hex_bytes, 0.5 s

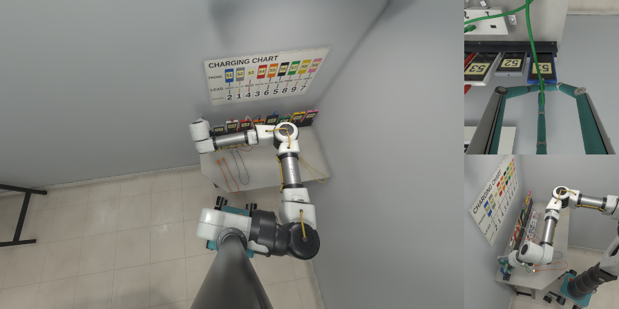R -170 897 542, -9 80 59, -92 -30 26, 10, tips 0 -11 199, 10 8 199, -9 5 197. Base. Camera 1078, 0 93 36, 100 0 0

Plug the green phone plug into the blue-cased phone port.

8247EB7CF800800800FF380081B7F47DB7F97FD8217F47FA800800800
